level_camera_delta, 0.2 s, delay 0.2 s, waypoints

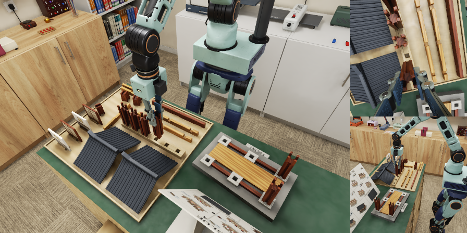R -98 530 508, 0 100 0, 57 1 82, 25. Base. Camera 691, -4 72 69, 100 6 0

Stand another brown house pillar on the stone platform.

R574480451500501500489 B499500500
